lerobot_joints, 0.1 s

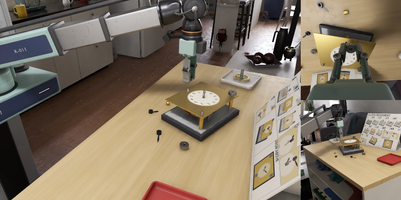R joints -25 103 145 145 0 -103 -151, 715 304 131, 0 0 -100, 8 100 0, 25. Torso joints 558. Base. Camera 996 -444 489, -44 75 -50, 87 50 -1
{"j1.pos": -24.5, "j2.pos": 103.1, "j3.pos": 145.1, "j4.pos": 145.2, "j5.pos": 0.1, "j6.pos": -103.0, "j7.pos": -150.6, "grip.pos": 26, "t1.pos": 557.6, "forward.pos": 0.0, "left.pos": 0.0, "turn_left.pos": 0.0}

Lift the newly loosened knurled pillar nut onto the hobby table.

{"j1.pos": -27.3, "j2.pos": 102.7, "j3.pos": 146.2, "j4.pos": 146.3, "j5.pos": 0.0, "j6.pos": -102.6, "j7.pos": -115.2, "grip.pos": 0, "t1.pos": 557.6, "forward.pos": 0.0, "left.pos": -0.2, "turn_left.pos": 0.0}
